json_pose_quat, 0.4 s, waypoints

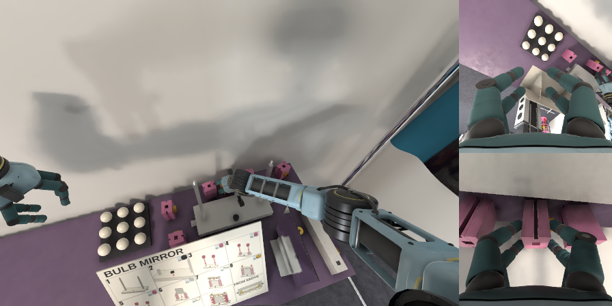R 544 -13 806, 47 18 -86, -36 93 0, 36, tips 19 -25 131, 19 27 131, -19 26 131, -19 -26 131. L 329 402 1120, 1 -3 -100, 72 -69 3, 34, tips 19 25 131, 19 -25 131, -19 -25 131, -19 25 131. Base. Head -2 52. Camera 128 -1 1546, 61 -3 -79, -4 -100 0
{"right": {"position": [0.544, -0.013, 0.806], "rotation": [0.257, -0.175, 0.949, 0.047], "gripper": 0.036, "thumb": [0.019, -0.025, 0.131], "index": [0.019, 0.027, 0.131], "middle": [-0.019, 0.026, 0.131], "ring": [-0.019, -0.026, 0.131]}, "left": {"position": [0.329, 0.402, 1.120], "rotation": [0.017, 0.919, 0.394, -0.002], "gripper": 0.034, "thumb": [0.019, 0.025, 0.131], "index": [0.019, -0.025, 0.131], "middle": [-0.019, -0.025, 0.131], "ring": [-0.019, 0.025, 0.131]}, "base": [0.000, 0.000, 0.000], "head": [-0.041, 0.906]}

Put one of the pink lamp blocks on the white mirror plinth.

{"right": {"position": [0.544, -0.013, 0.826], "gripper": 0.019, "thumb": [0.019, -0.003, 0.123], "index": [0.019, -0.007, 0.117], "middle": [-0.019, -0.007, 0.117], "ring": [-0.019, 0.007, 0.117]}, "left": {"rotation": [0.016, 0.919, 0.394, -0.002], "thumb": [0.019, 0.026, 0.131]}}
